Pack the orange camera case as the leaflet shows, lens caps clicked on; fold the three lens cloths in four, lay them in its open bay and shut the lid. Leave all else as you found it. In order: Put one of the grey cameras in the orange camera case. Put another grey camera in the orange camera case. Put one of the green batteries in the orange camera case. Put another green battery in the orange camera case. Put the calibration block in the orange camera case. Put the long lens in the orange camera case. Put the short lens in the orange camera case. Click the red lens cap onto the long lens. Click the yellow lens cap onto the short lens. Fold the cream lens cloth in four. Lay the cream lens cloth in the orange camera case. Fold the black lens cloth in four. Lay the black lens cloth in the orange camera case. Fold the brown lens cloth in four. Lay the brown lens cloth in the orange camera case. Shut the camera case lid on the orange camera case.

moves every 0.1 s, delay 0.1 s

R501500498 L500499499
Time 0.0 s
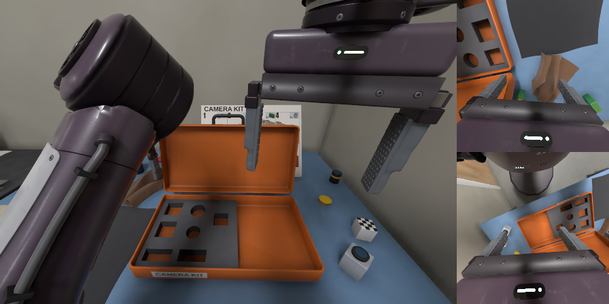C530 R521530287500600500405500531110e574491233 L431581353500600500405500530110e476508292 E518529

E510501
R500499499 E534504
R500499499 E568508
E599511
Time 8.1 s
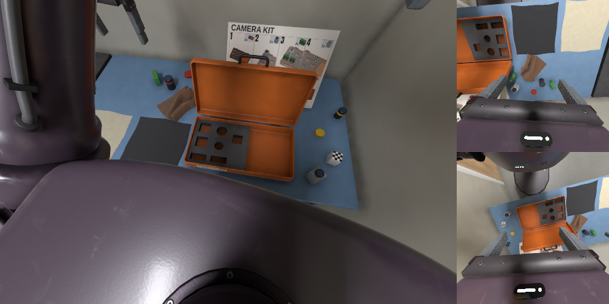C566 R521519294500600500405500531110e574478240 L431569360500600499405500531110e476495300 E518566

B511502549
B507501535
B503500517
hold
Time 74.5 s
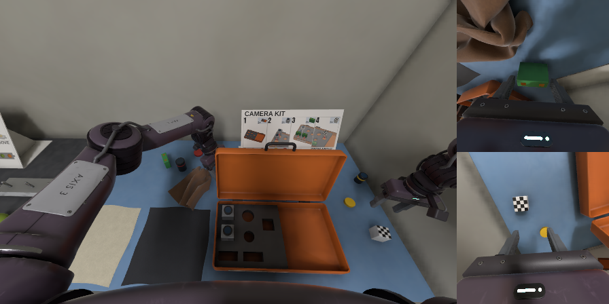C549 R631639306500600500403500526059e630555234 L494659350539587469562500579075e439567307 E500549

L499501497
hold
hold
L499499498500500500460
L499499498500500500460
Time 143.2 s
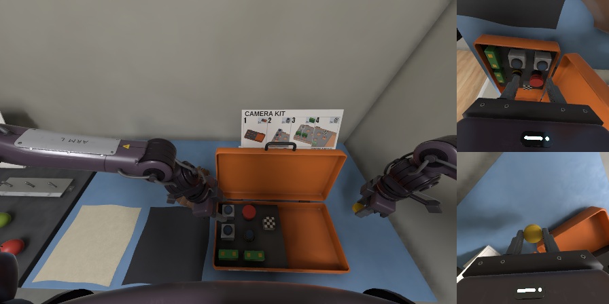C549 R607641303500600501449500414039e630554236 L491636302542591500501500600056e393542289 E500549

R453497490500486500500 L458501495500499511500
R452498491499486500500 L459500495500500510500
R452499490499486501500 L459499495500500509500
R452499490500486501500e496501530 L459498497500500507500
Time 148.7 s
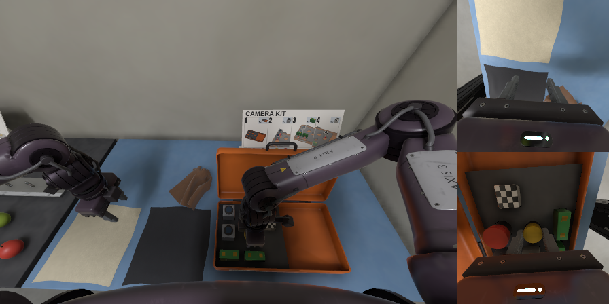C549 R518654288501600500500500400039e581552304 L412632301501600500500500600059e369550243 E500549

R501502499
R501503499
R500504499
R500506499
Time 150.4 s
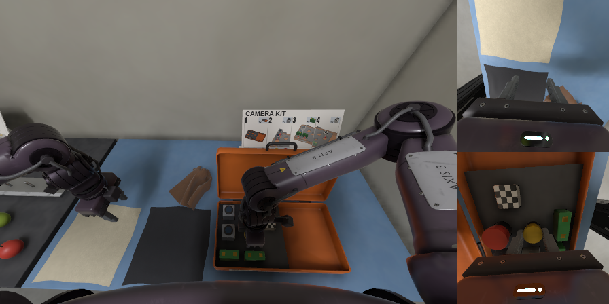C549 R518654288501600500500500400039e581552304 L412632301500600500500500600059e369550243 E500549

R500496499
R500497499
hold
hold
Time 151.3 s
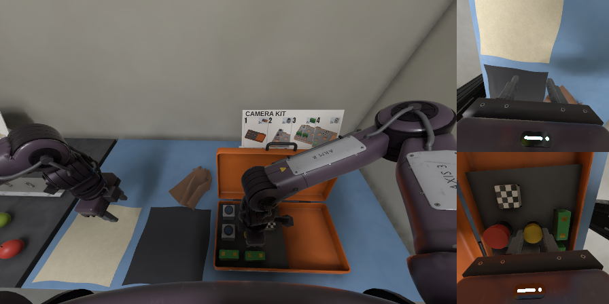C549 R518654288501600500500500400039e581552304 L412632301500600500500500600059e369550243 E500549

L501499499
hold
R501500499
hold
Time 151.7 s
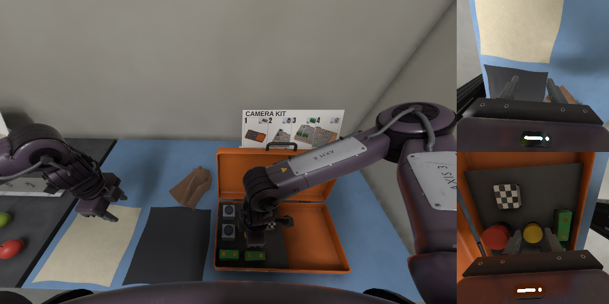C549 R518655288500600500500500400049e582552304 L412632301501600500500500600059e369550243 E500549

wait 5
R501499499
R501493499
R501487499
R502481500
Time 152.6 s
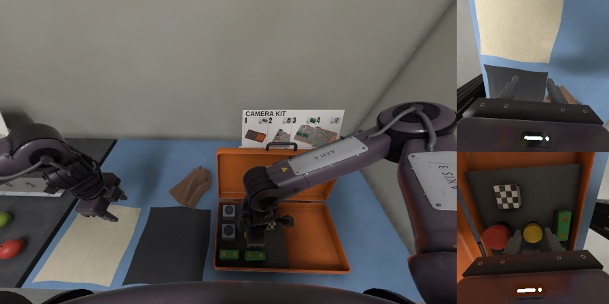C549 R518653288500600500500500400049e582552304 L412632301500600500500500600059e369550243 E500549

R505478501e507483496
R513479505
R521482509
R528485512
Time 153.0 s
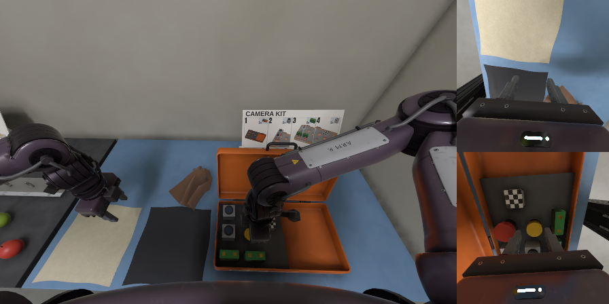C549 R522644290500600500500500400049e590544300 L412632301501600500500500600059e369550243 E500549

R531487514
R527489513
R522491510
R516493507
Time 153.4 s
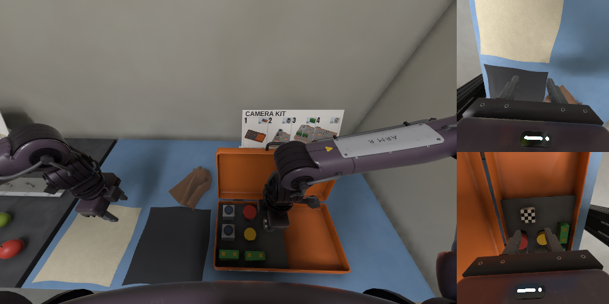C549 R532639296499600500500500400049e600541293 L412632301500600500500500600059e369550243 E500549

R511495504
hold
R502499500
hold
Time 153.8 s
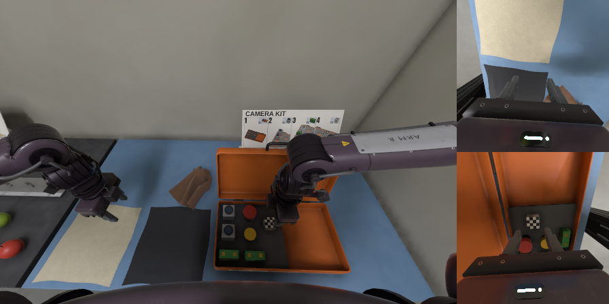C549 R537637298500600500501500400049e605541289 L412632301501600500500500600059e369550243 E500549

hold
hold
R501495499e498493501 L501494499e501493504
R501487499e498485501 L501486499e501485504
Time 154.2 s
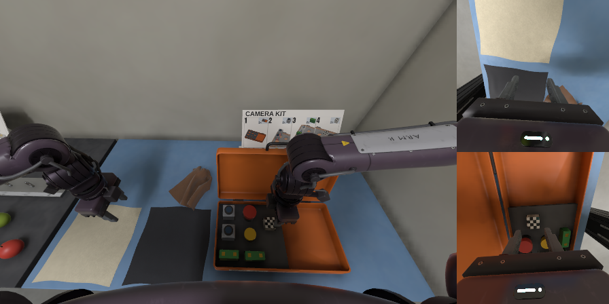C549 R537637298500600500500500400049e605541289 L412632301500600500500500600059e369551243 E500549

R501480498e498479501 L501479499e501478503
R501475498e499477500 L501475498e500476503
R501472499e500476500 L501472498e500476502
R501474499e500477500 L501473499e501476503
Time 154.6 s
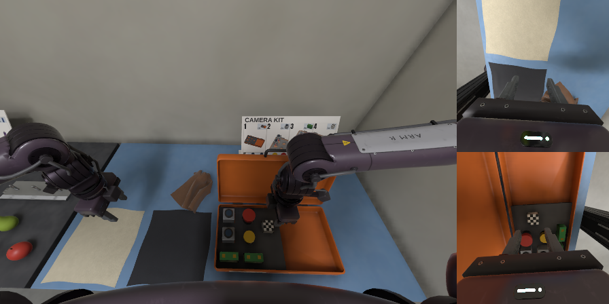C549 R537636298500600500501500400049e605541289 L412631301500600500500500600059e369552243 E500549

R501478499e499478501 L501477499e501477503
R500484499e498481502 L500484499e501477504
R500492499e497489503 L500492499e502485503
Le501495503
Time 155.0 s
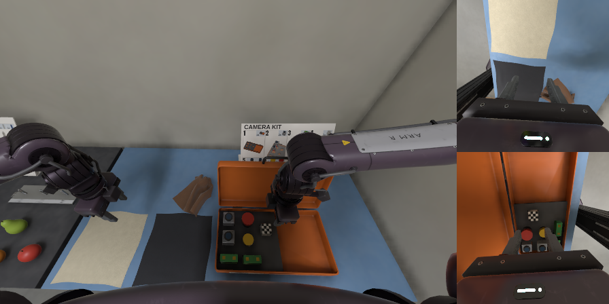C549 R537637299500600500501500400049e604540289 L412632301500600500500500600059e369551243 E500549

hold
hold
hold
hold
B499503500
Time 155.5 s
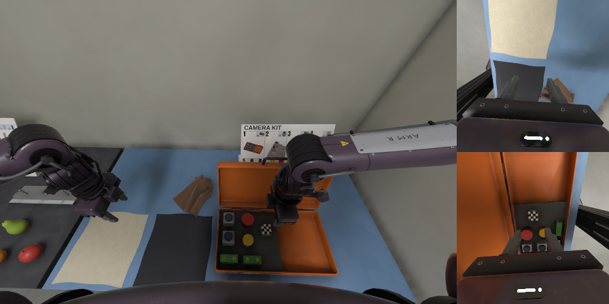C549 R537637298500600500501500400049e604540289 L412632301500600500500500600059e369551243 E500549

B497510500
B495520500
B493528500
B491536500
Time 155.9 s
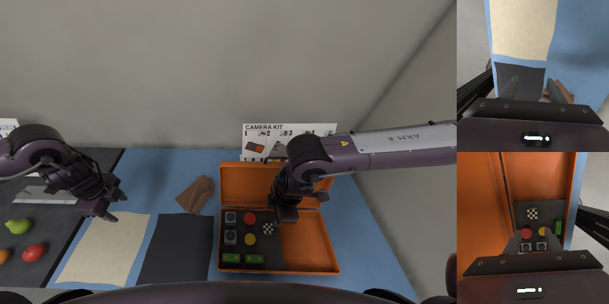C549 R536637298499600500501500400049e602540289 L411632301500600500500500600059e367550242 E500549

B489542500
B487548500
B485552500
L500499499500500500500 B485554500
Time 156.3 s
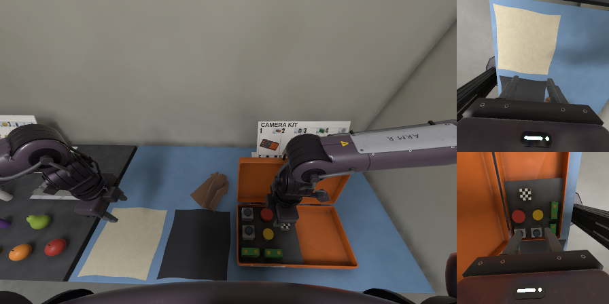C549 R537637298500600500501500400049e601540288 L412632301500600500500500600059e366551242 E500549

B485556500
B485557500
B485557500
B485554500
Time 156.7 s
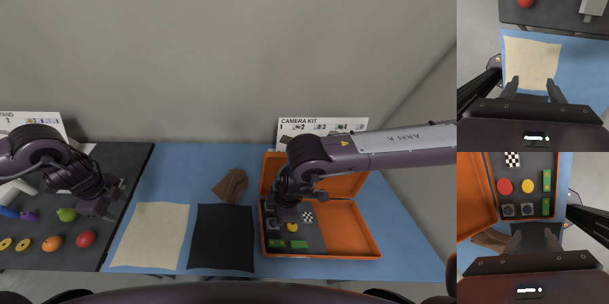C549 R537637298500600500500500400049e604540289 L412632301500600500500500600059e369550243 E500549

B486550500
B488546500
B490540500
B491533500
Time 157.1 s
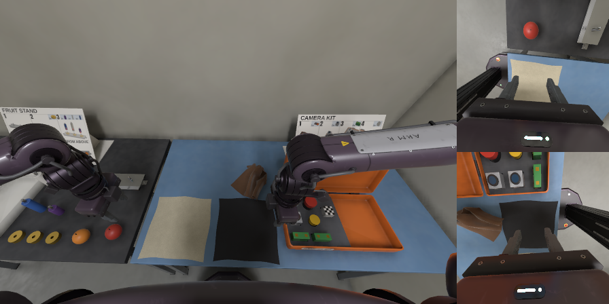C549 R538637299500600500501500400049e606540289 L412632301501600500500500600059e370550244 E500549

B493525500
R503500499 B495517500
B498508500
hold
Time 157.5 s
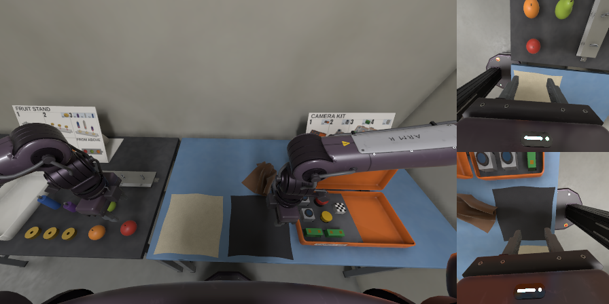C549 R538637299500600500500500400049e606540289 L413632301501600500500500600059e371550244 E500549

hold
L502499499
hold
hold
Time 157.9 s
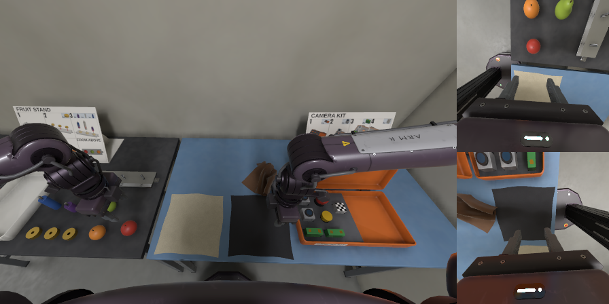C549 R537637298500600500500500400049e604540289 L412632301500600500500500600059e368550243 E500549

hold
hold
hold
hold
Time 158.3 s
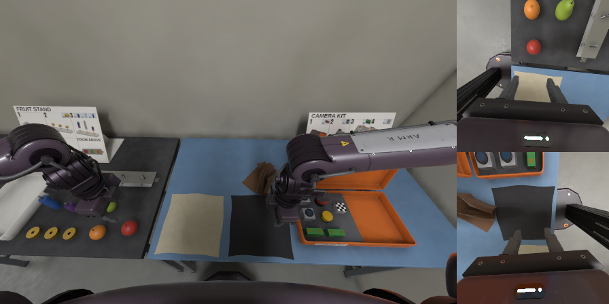C549 R537637298500600500501500400049e605540289 L412632301500600500500500600059e369550243 E500549

E498508
E493525
E488540
E489538
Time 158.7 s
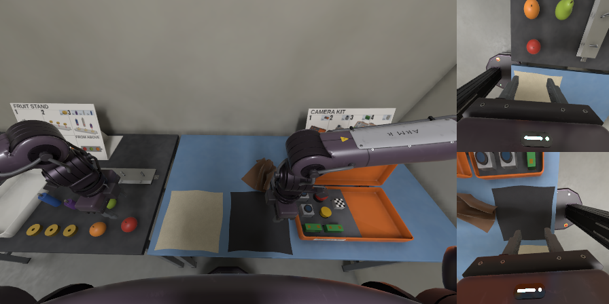C552 R536636300500600500502500400049e603539291 L411631300500600500498500600059e369549242 E499552

hold
hold
hold
hold
